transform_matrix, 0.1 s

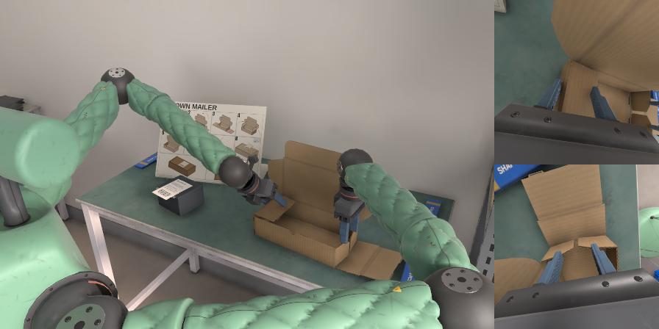R 781 -205 76, 1 0 -100, -98 -21 -1, 54. L 741 47 79, 67 -8 -74, 20 -94 27, 55. Camera -15 -739 770, 57 69 -45, 76 -65 -4
right matrix: 0.209 -0.978 0.005 0.781 -0.978 -0.209 0.001 -0.205 0.001 -0.005 -1.000 0.076; gripper: 0.054
left matrix: 0.716 0.197 0.670 0.741 0.329 -0.941 -0.075 0.047 0.615 0.274 -0.739 0.079; gripper: 0.055

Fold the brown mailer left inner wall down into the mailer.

right matrix: 0.209 -0.978 0.003 0.781 -0.978 -0.209 0.001 -0.205 0.000 -0.003 -1.000 0.069; gripper: 0.050
left matrix: 0.716 0.196 0.670 0.741 0.330 -0.941 -0.077 0.047 0.615 0.276 -0.739 0.079
